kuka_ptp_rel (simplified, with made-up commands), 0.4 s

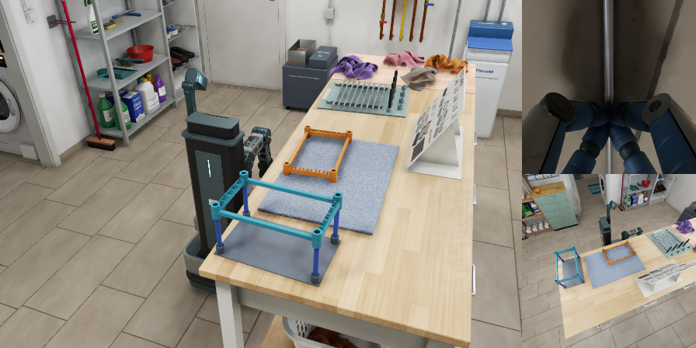R joints -30 29 79 98 0 2 -58, 517 89 31, 0 0 -100, 52 86 0, 3, tips 0 -11 156, 11 0 156, 0 11 156, -10 0 157. Torso joints 51. Base. Camera -1591 -916 1812, 75 37 -55, 42 -91 -4

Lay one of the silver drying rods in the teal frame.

PTP_REL {A1 -0.35, A2 0.40, A3 -4.36, A4 3.95, A5 0.00, A6 0.42, A7 -0.05}
GRIP(0.0)
